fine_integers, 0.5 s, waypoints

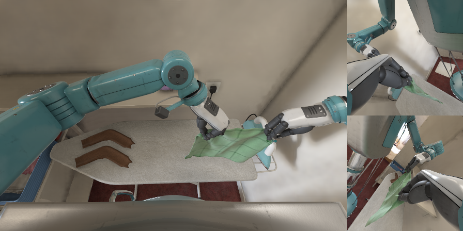R 300 -288 1293, 2 25 -97, 9 96 25, 0, tips 15 40 125, 21 49 125, 8 48 126. L 300 -99 1293, 0 0 -100, 39 92 0, 0, tips 12 -42 124, 21 -46 124, 4 -50 125. Base. Head 0 54. Camera 84 0 1697, 58 0 -81, 0 -100 0
29954,-28780,129280,1456,31018,3937,0,1542,4047,12506,2101,4852,12507,759,4779,12556,30008,-9939,129308,6181,30790,-76,0,1196,-4159,12440,2130,-4586,12416,443,-5001,12549,0,0,0,-13,9503

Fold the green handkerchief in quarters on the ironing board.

27392,-28878,130240,1439,31017,3940,0,1890,7404,10818,1848,2885,11438,466,3708,11925,27521,-9729,130222,6809,30667,54,6,1878,-7365,10789,1861,-2736,11396,494,-3870,11925,-2,21,0,-13,9503
